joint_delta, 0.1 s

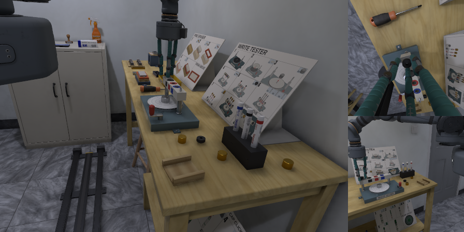R joints -34 32 70 48 -21 74 86, 693 109 135, 0 0 -100, 97 -24 0, 36. Torso joints 883. Base. Camera -30 -422 348, 76 50 -42, 58 -82 6

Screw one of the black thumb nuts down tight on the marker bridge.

R539451485532507481244500 B500500500
